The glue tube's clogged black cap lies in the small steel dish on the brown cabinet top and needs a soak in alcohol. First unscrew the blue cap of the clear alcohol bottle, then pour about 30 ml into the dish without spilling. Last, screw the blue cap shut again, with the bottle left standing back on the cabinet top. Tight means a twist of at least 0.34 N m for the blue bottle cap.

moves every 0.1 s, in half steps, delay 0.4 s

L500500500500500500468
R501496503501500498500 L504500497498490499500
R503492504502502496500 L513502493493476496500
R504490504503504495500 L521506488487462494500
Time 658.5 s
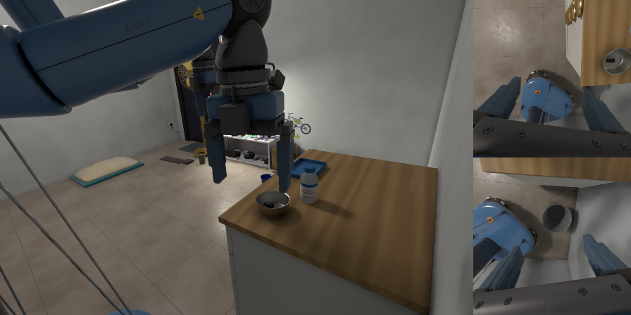C521 R502541334500600500591500459094e428495306 L475535436500600500560500420094e403500408

R505488507503504495500 L526506484485448495500
R508484511504506493500 L533506478480434495500
R512478512505506489500 L541506476475424496500
R513474513506508487500 L542504474469418500500
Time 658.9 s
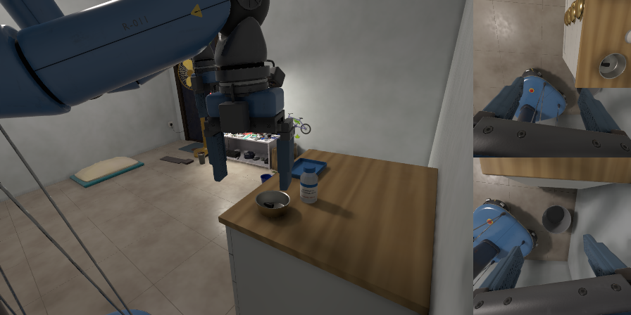C521 R502540335502600501591499458094e428495306 L477536435502600496570496429079e404500408

R513470515506508487500 L540500473467416504500
R513468518507508486500 L542498474466418505500
R514464521508510484500 L541496476464420509500
R516460521510510485500 L538492477462420514500
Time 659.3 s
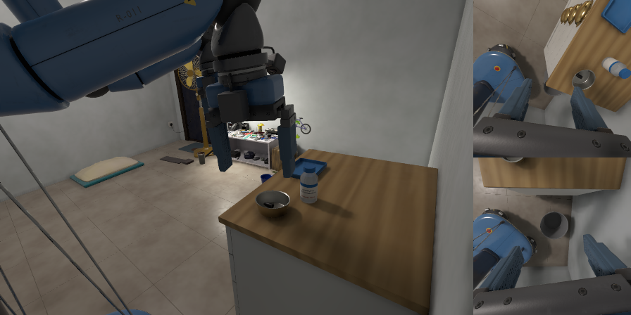C521 R504536337509600504589494454094e427495306 L485537430511598483596485475062e406499410

R516458521510510485500 L538490477458422517500
R514458521510510485500 L538488477457424519500
R513458520512508486500 L538488478455426522500
R513458520512508486500 L538484483454428526500
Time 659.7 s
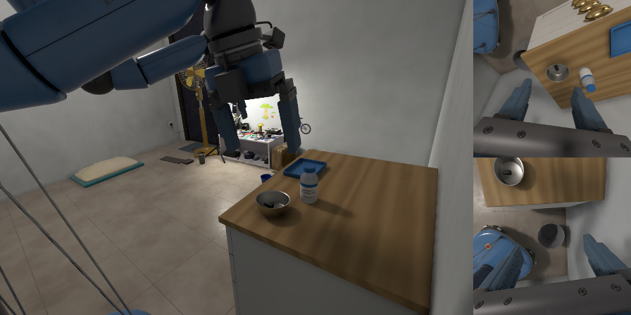C521 R507529342521597509584487447094e426496306 L494537424521592467592494539062e409497412

R512458521512508486500 L538482483453430528500
R512458521511508487500 L535480484451432531500
R511458519512508488500 L536478486450434533500
R511456519512508488500 L537478489448438537500
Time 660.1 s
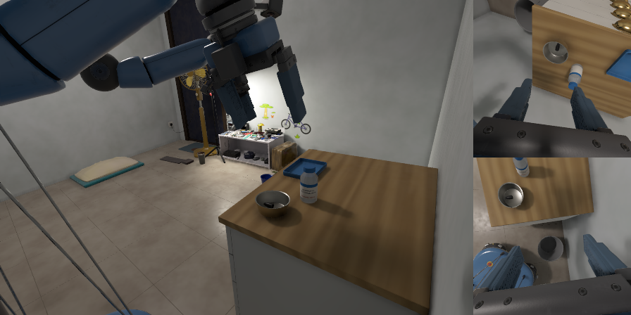C521 R511519346532594515578483441094e425496307 L503534419530582452554527580062e412496414

R508456520512508488500 L534478490446440538500
R508456520512506488500 L533474492445442539500
R506456519512506488500 L532474494444444541500
R506456519512506488500 L535474497443448543500
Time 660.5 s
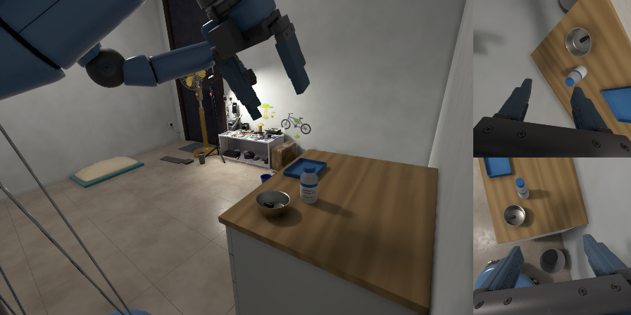C521 R513510351542588521573481434094e425496308 L511530416539570441500564577062e416494416

R506456519512506490500 L534474499442450545500
R505458516512506490500 L532472503441452547500
R505462516512504490500 L533472505439454546500
R504466515511504492500 L532474507439458546500
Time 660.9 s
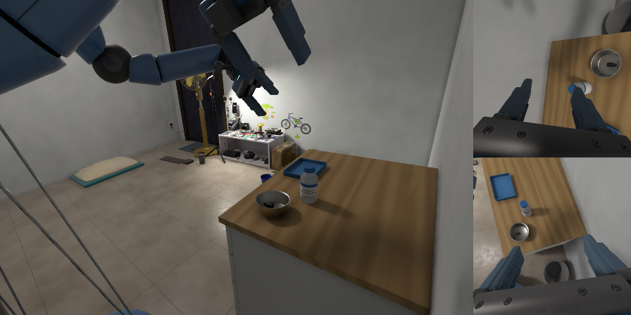C521 R515500355551582526567481428094e425496309 L519525414547556432451581533062e419492418

R501468512510504494500 L531474509438460548500
R500474509507502495500 L527474509443466543500
R501482507504502496500 L524478510450472538500
R502486505504502497500 L521484508458478531500
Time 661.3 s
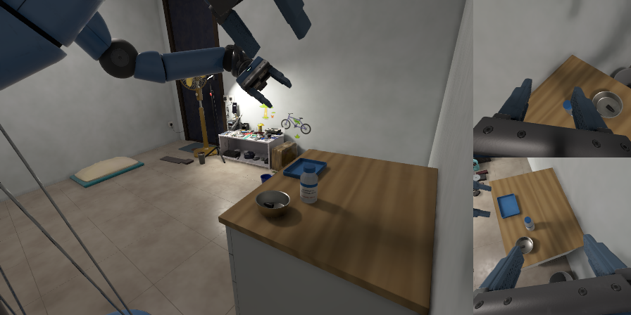C521 R516492359558575531563483424094e426495310 L526519415555542428423560476062e422489421

R502486505504502497500 L516488508465482525500
R501490503503500499500 L511490505476488517500
hold
hold
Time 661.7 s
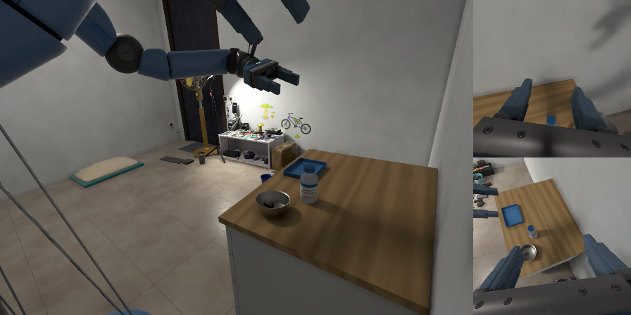C521 R516487361561572533561484422094e426495311 L532514417561530427421517441062e426486423

hold
hold
hold
R499504502 L500504500
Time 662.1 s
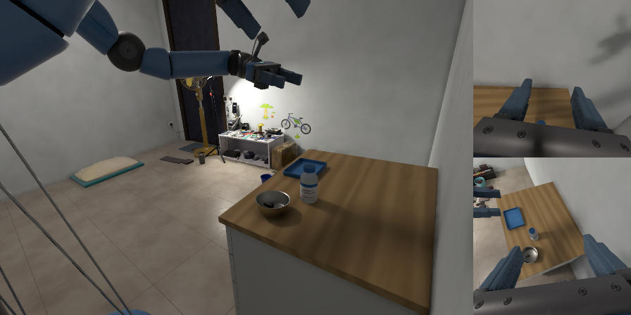C521 R517485361562571534561485422094e427494311 L534512418564526427425500434062e427485424

R499514502e500514500 L500514500e500514500
R498522499e500526500 L500522500e500528500
R501530498e502534501 L500530500e498536499
R500536500e500538500 L500538500e500538500
R500546500e496542498 L500546500e500540500
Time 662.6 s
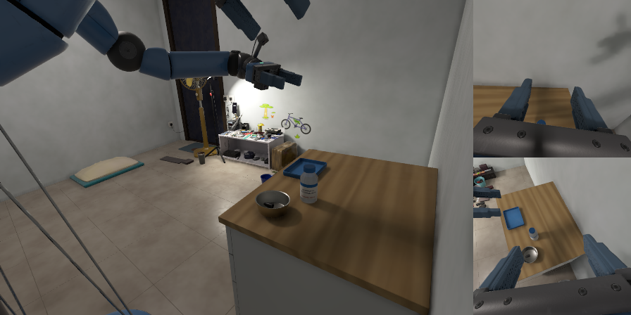C521 R517486361562571534561485422094e426494311 L534513418564526427425500434062e427485424

R500550500e495544497 L500550500e502540501
R500546500e496544498 L500546500e500540500
R500544500e496542498 L500542500e500542500
R500540500e498542499 L500540500e500540500
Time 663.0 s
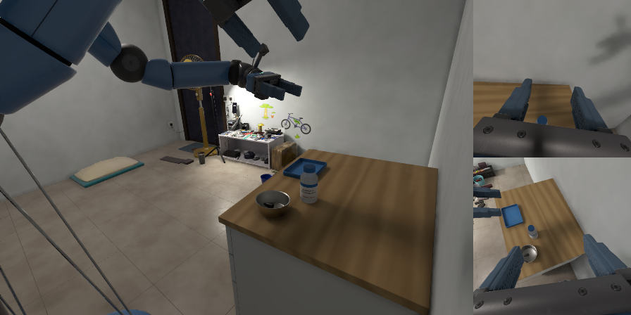C521 R517494361562571534561485422094e426502311 L534521418564526427425500434062e427492424

R498536499e500540500 L498538499e498542499
R500536500e500540500 L498538499e498542499
R500540500e498540499 L500542500e500540500
R500540500e500540500 L500540500e500540500
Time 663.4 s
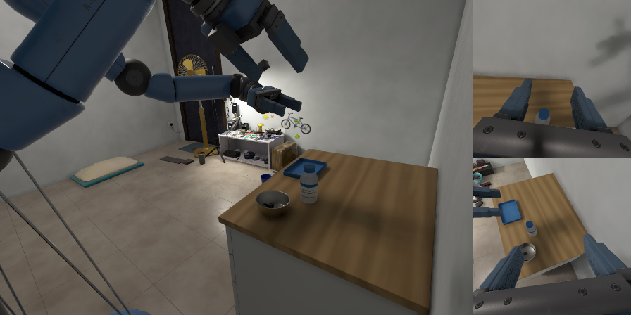C521 R517504361562571534561485422094e426511311 L534532418564526427425500434062e427501424

R500536500e500540500 L500536500e500542500
R500538500e500540500 L500538500e500542500
R498542499e498542499 L500542500e500540500
R498540499e498542499 L500540500e500540500
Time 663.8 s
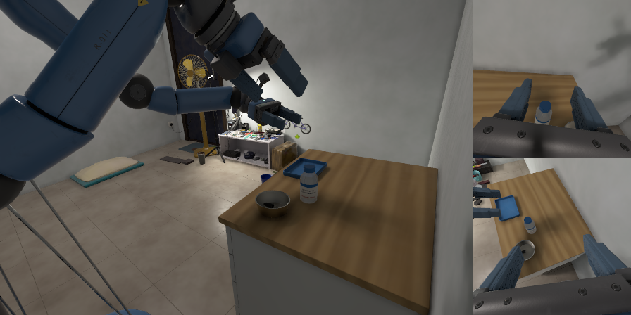C521 R517513361562571534561485422094e426520311 L534541418564526427425500434062e427510424

R500540500e500540500 L498538499e498542499
R500538500e500540500 L498536499e498542499
R500538500e500540500 L500538500e500540500
R500538500e500540500 L500540500e500540500
